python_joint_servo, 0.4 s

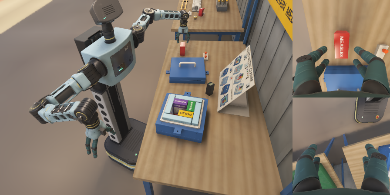R joints -61 73 82 120 93 -111 -76, 306 -466 263, 0 0 -100, 0 100 0, 112, tips 19 -66 131, 19 66 131, -19 66 131, -19 -66 131. L joints 81 111 -95 69 -82 78 -22, 198 727 134, 0 0 -100, 93 36 0, 64, tips 19 39 131, 19 -41 132, -19 -40 131, -19 40 131. Torso joints 716. Base. Camera 783 -736 991, -42 58 -70, 86 51 -10
right.servo_j([-1.068, 1.266, 1.428, 2.095, 1.616, -1.937, -1.333])
right.gripper.move(0.112)
right.move_thumb(0.019, -0.066, 0.131)
right.move_index(0.019, 0.066, 0.131)
right.move_middle(-0.019, 0.066, 0.131)
right.move_ring(-0.019, -0.066, 0.131)
left.servo_j([1.409, 1.936, -1.663, 1.198, -1.425, 1.365, -0.385])
left.gripper.move(0.064)
left.move_thumb(0.019, 0.039, 0.131)
left.move_index(0.019, -0.041, 0.132)
left.move_middle(-0.019, -0.040, 0.131)
left.move_ring(-0.019, 0.040, 0.131)
torso.move(0.716)
base.move(0.000, 0.000, 0.000)

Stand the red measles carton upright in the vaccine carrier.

left.servo_j([1.403, 1.897, -1.794, 1.167, -1.362, 1.241, -0.401])
left.gripper.move(0.052)
left.move_thumb(0.019, 0.031, 0.131)
left.move_index(0.019, -0.036, 0.132)
left.move_middle(-0.019, -0.033, 0.131)
left.move_ring(-0.019, 0.033, 0.131)
